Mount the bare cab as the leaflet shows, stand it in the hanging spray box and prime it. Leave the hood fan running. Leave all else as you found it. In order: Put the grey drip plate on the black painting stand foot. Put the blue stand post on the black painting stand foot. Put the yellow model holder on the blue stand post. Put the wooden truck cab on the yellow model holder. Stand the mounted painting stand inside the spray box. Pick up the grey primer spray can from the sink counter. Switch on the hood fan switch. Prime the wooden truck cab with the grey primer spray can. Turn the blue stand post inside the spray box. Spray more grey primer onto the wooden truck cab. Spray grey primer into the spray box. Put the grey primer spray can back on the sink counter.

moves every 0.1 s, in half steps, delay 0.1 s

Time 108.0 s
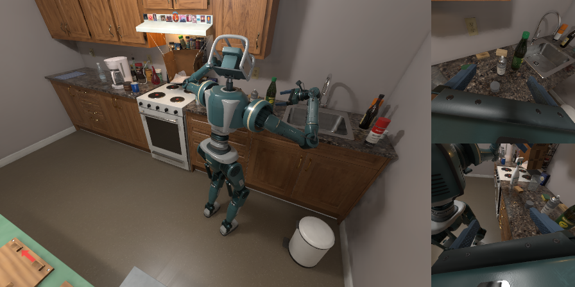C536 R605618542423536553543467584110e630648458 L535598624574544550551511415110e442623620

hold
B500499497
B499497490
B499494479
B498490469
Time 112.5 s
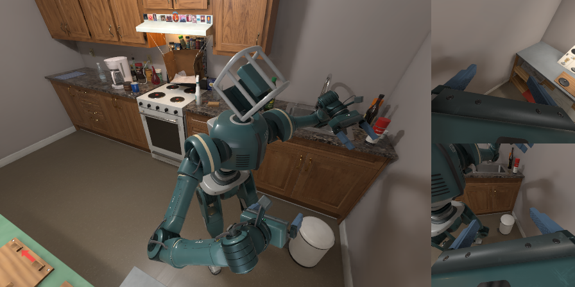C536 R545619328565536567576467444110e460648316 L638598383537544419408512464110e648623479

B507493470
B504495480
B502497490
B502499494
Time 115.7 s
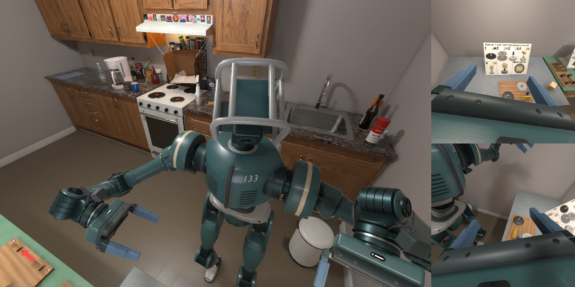C536 R457619308591536482494467406110e399648375 L554598261452544424419512558110e637623302

R500514500e500514500 L500514500e500514500
R500530500e500532500 L500530500e502530501
R500544500e500544500 L500544500e500544500
R500546500e500546500 L500546500e498548499
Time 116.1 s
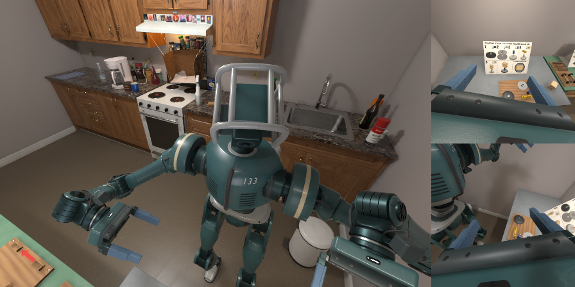C536 R457623308591536482494467406110e399651376 L554603261452544424419511558110e636627302

R500538500e499540497 L500538500e502534504
R500522500e499524497 L500522500e504518505
hold
hold
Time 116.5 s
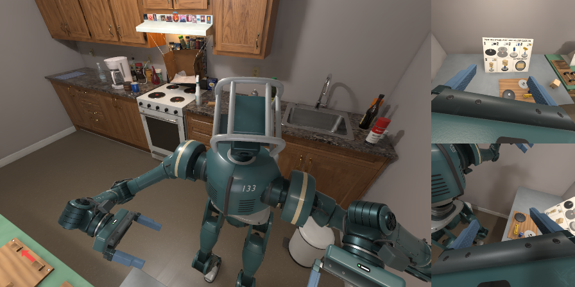C536 R457630308591536482494467406110e399659375 L554609261452544424419512558110e637634302

hold
hold
hold
L485518498503514499497
L466538498505530496492
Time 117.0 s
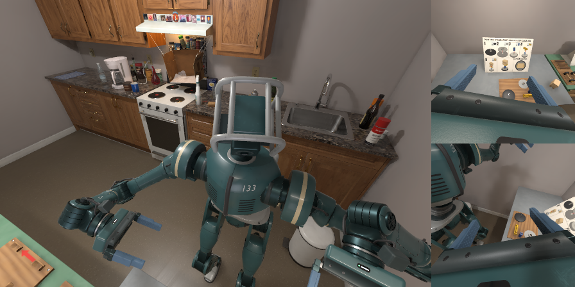C536 R457630308591536482494467406110e399659375 L553610261452544425420512558110e637635302

L448560494509538494500
L437574492510538492495
L434582493510534492500
L432584492510532492495
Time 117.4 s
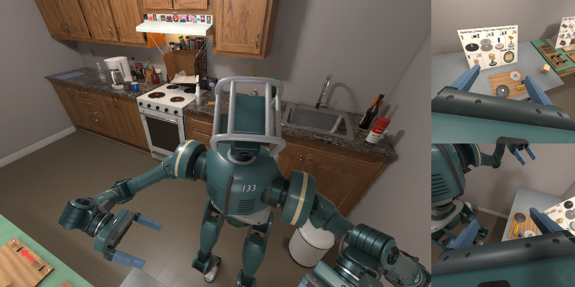C536 R457630308591536482494467406110e399659375 L540625259435552445441510580097e630648298

L434584490508530491500e469538481
L435582488508526491495e459540475
L436582489509522489500e453540474
L437582488507516488494
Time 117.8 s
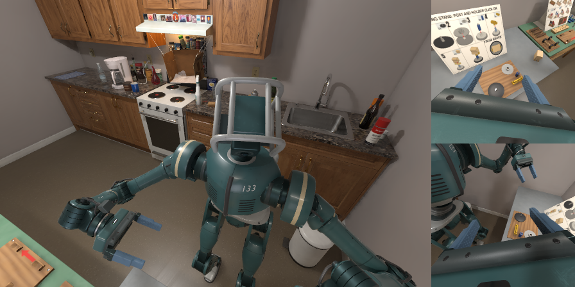C536 R457630308591536482494467406110e399659375 L528641257430559460457509590087e625654294

L437582488506512490500
L438582486508508491495
L438582483508502491500
L438580483506498490495
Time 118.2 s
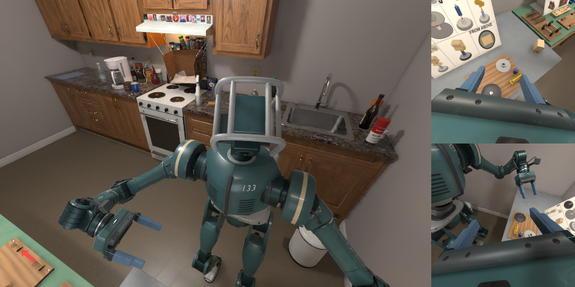C536 R457630308591536482494467406110e399659375 L514659254432567470465506594076e613663289

L438582483507492488500
L440582482509488489495
L441582481508484491500
L441582481510482492495
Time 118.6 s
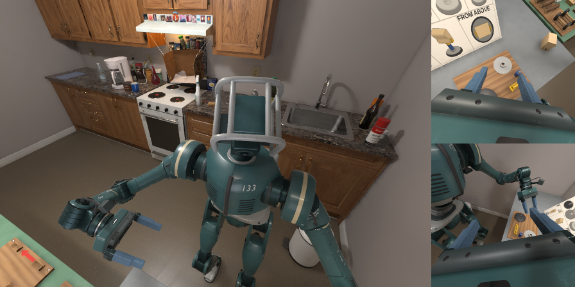C536 R457630308591536482494467406110e399659375 L501677250439574471460504592066e600670286

L440582480510478492500
L441580481510474492497
L454564484509472494500
L468544487505472496500
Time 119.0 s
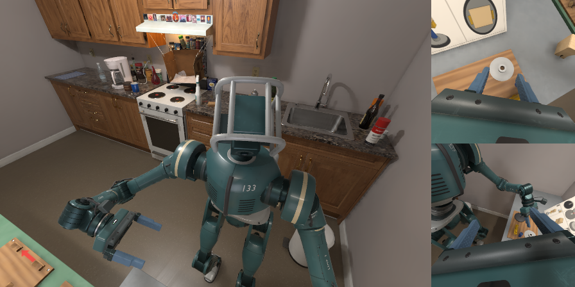C536 R457630308591536482494467406110e399659375 L488695247449580467447501585058e585677286

L485522491501482498500
L495508497
L500500500500498500500
hold
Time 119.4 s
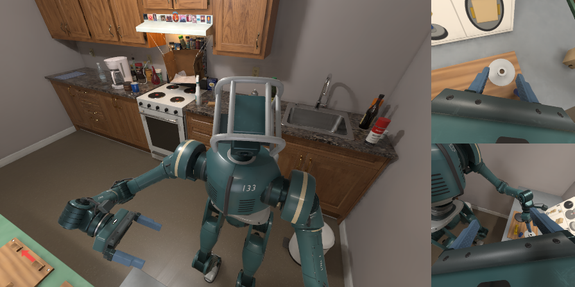C536 R457630308591536482494467406110e399659375 L485699245454581463438501578058e578679287

hold
hold
L496514495502500501497
L489530491
L481550489
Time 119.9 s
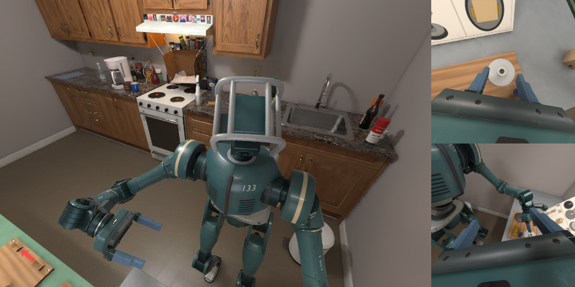C536 R457630308591536482494467406110e399659375 L485701245454581464438500578055e577680288

L480558487500500500490
L486554492
L493544496
L498530499
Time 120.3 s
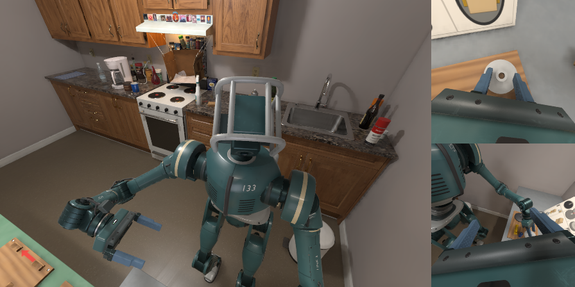C536 R457630308591536482494467406110e399659375 L481711243454581464438499578045e575682289

L500520500
L499510502
hold
hold
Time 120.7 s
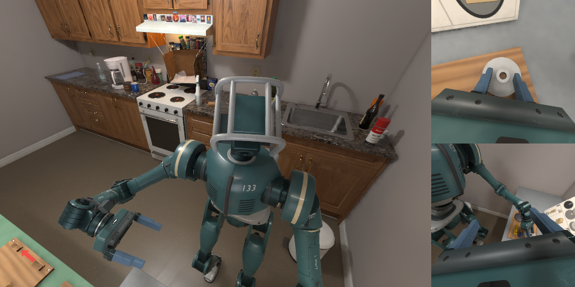C536 R457630308591536482494467406110e399659375 L481716243454581464438500578045e575683291

L500500500500500500460
L500500500500500500460
L500500500500500500460
L500500500500500500465
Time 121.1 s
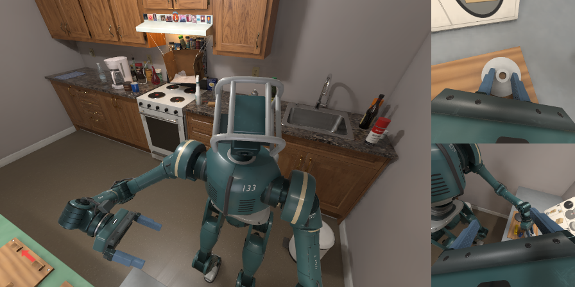C536 R457630308591536482494467406110e399659375 L481716243454581464438500578031e575683291

hold
hold
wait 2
L501480498
L503458499
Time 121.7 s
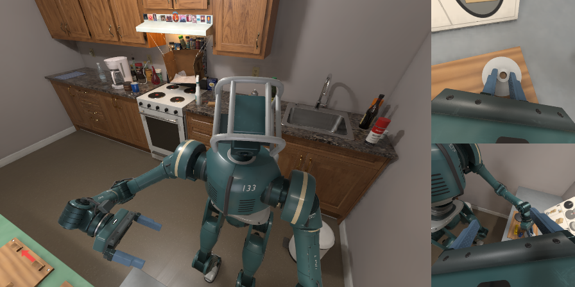C536 R457630308591536482494467406110e399659375 L481716243454581464438500578025e575683291

L506436501
L514426504
L537440509
L559468515e549500504
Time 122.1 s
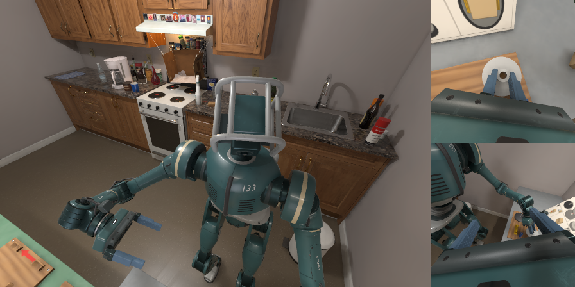C536 R457630308591536482494467406110e399659375 L483704243454581464438500578025e576680288

L577490519
L590502522
L593506524
L595508525
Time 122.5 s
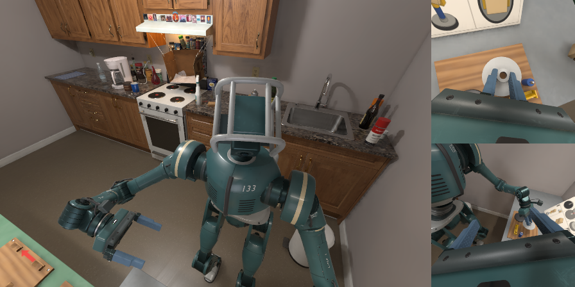C536 R457630308591536482494467406110e399659375 L498700247454581464438500578025e590680290

L595508525
L595508525
L595508525
L590508525
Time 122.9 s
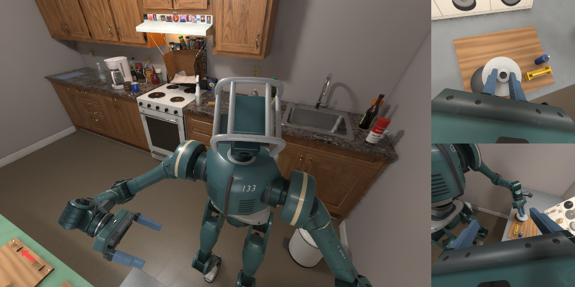C536 R457630308591536482494467406110e399659375 L518701252454581464438500578025e612675298

L575508520
L553506513
L528502508
hold
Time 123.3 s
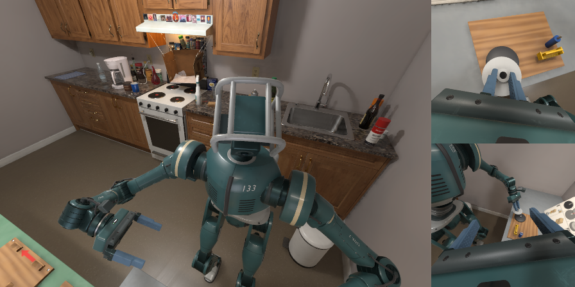C536 R457630308591536482494467406110e399659375 L534703256454581464438500578025e629664306

hold
hold
L480504483
L460506469
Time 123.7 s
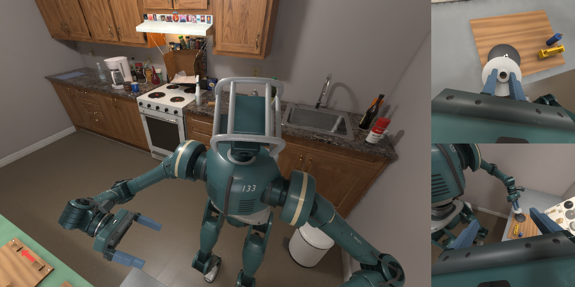C536 R457630308591536482494467406110e399659375 L535702257454581464438500578025e630662306

L451508465
L456508468498500499500
L472514481
L491520492
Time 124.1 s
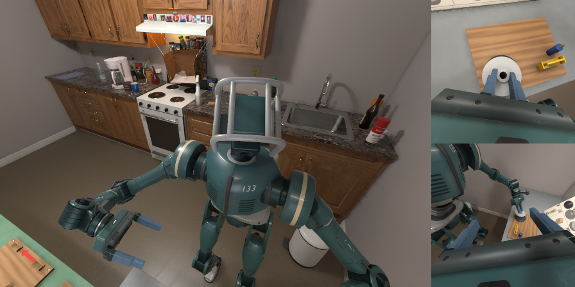C536 R457630308591536482494467406110e399659375 L527704250454581464438500578025e619671301

L500524500
L502526501
L500526500
L500530500
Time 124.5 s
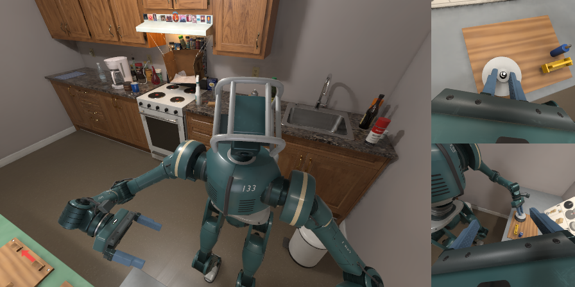C536 R457630308591536482494467406110e399659375 L525708249454581463438500578025e618673302

hold
hold
hold
hold
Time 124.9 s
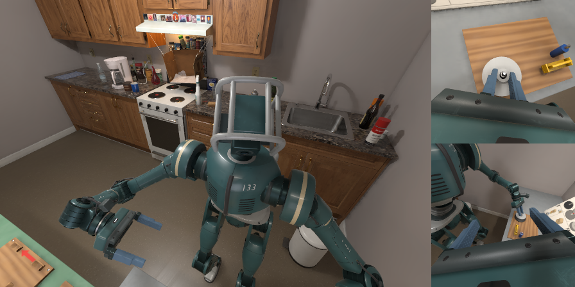C536 R457630309591536482494467406110e399659375 L525709249453579462438501578025e618673303

L500524500
L500516500
L500504500
L500490500
L500476500
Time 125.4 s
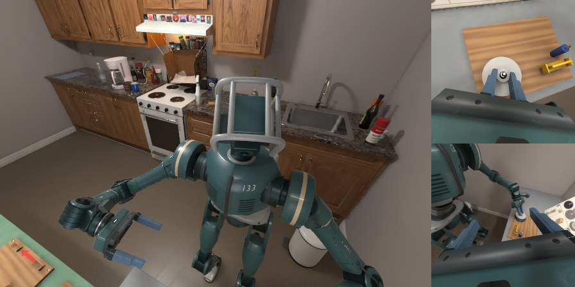C536 R457630309591536482494467406110e399659375 L525708249454580463438500578025e618673302

L505466503
L524474519
L540484534
L545494537
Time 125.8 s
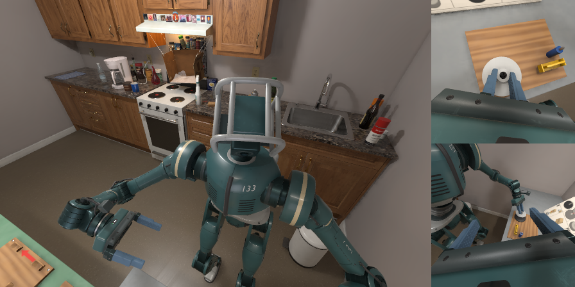C536 R457630308591536482494467406110e399659375 L527703251455581463438500578025e620671301

L540498531
L524500519
hold
hold
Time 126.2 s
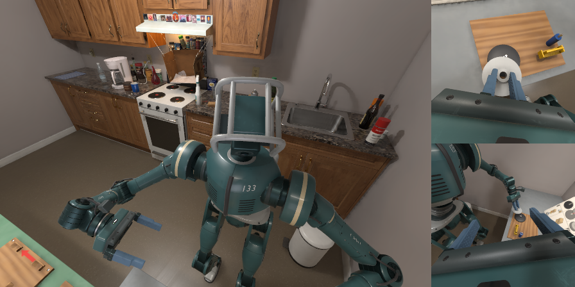C536 R457630308591536482494467406110e399659375 L535702257454581463438500578025e629663306

hold
L479504485
L460508469
L452508464
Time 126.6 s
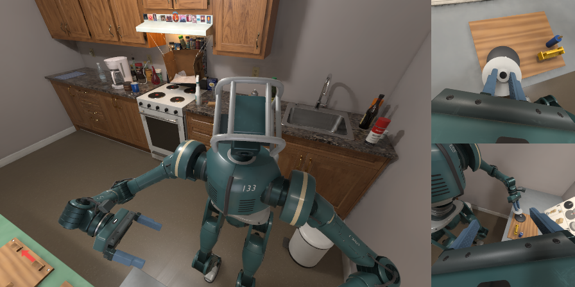C536 R457630308591536482494467406110e399659375 L531703254454581463438500578025e625668304

L457508467
L473514479
L491522492
L500526500
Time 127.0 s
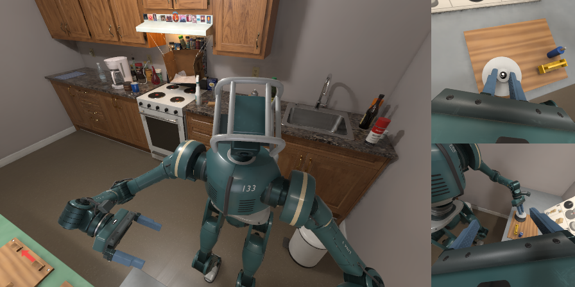C536 R457630308591536482494467406110e399659375 L525705249455581463438500578025e617673301

L501528503
L499526502
L501530503
hold
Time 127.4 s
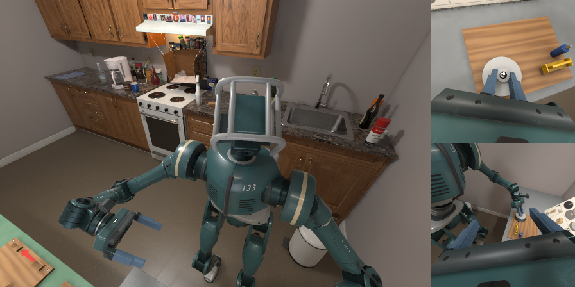C536 R457630309591536482494467406110e399659375 L525709249453580462438501578025e618674302

L501532503
hold
hold
L501524503
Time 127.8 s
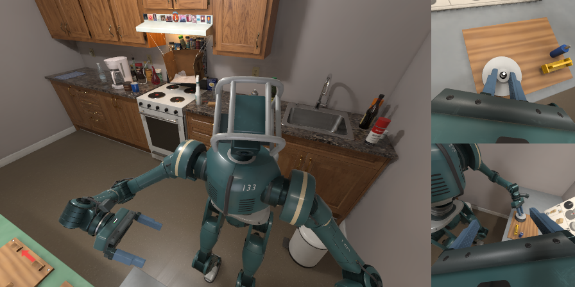C536 R457630309591536482494467406110e399659375 L525709249453579461438501578025e618674303

L501516503
L501502503
L501488503
L499476502
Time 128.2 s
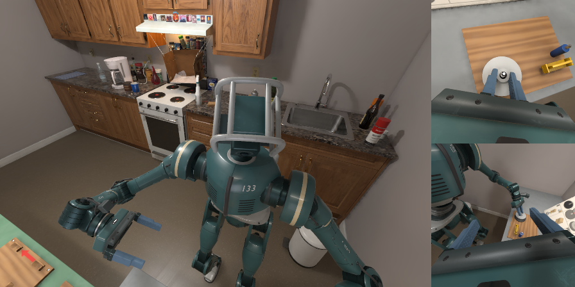C536 R457630308591536482494467406110e399659375 L525708249454581463438500578025e617674302

L503466502
L523474516
L541484532
L547494538
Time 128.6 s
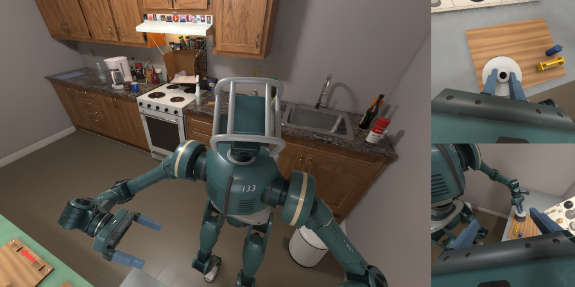C536 R457630308591536482494467406110e399659375 L528703252455581463438500578025e620671301

L540498531
L522502518
hold
hold
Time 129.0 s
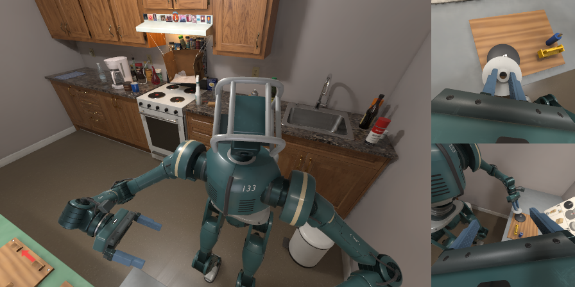C536 R457630308591536482494467406110e399659375 L535703257454581463438500578025e629664306

hold
hold
L480502483
L460506469501500498500
L451508461
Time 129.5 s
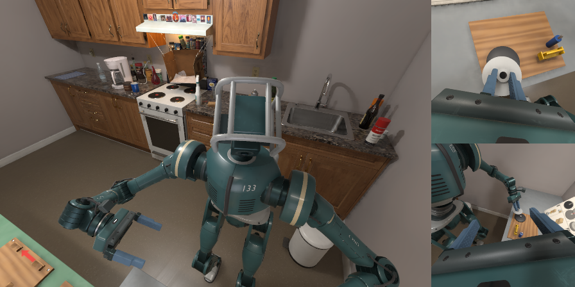C536 R457630309591536482494467406110e399659375 L532703255454581463438500578025e627665305

L455508463
L473514479
L491522492
L500526500
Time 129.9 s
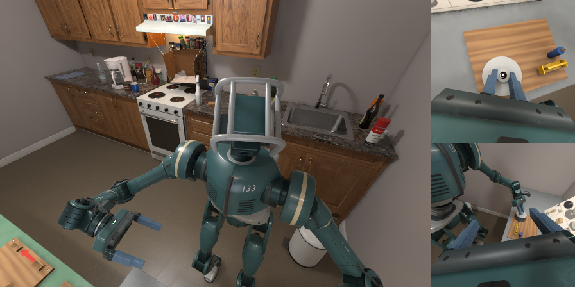C536 R457630308591536482494467406110e399659375 L525706249455582464438500578025e616673300

L502528501
L500526500
L500526500
L500516500
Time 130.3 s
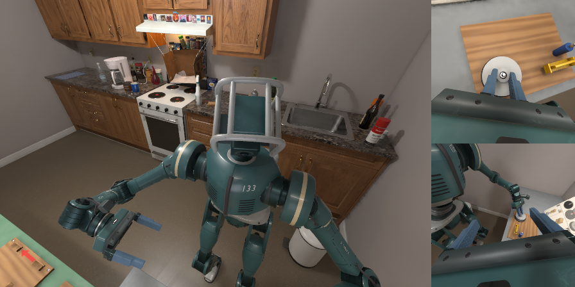C536 R457630308591536482494467406110e399659375 L525711249455582464438500578025e616675302

hold
hold
L500502500500500500523
hold
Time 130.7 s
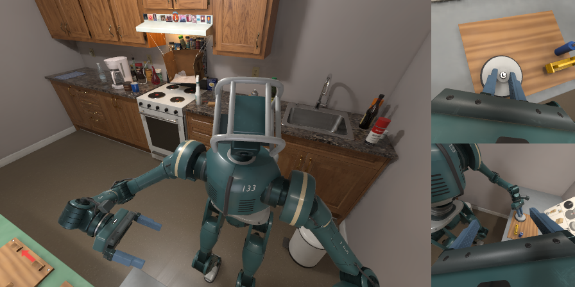C536 R457630308591536482494467406110e399659375 L525712249455582464438500578025e616675302

L500500500
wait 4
L500500500
hold
hold
L500478500
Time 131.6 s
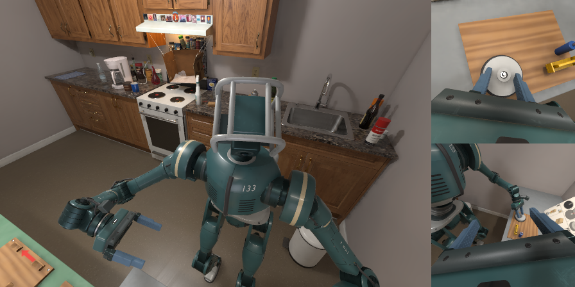C536 R457630308591536482494467406110e399659375 L525713249455582464438500578048e616675302

L497458501
L482446506501496498500
L468446513501494498500
L479448515500494500500
